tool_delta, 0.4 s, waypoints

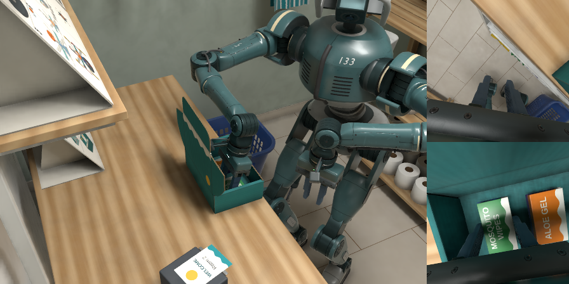R 25 954 958, -22 97 -9, -40 -1 92, 54. L 254 906 858, -6 100 -5, -80 -2 60, 28. Base. Camera 1840, -1 64 77, 100 2 0

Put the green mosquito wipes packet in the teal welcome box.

R500500500500500500513 L500501500 B500500500
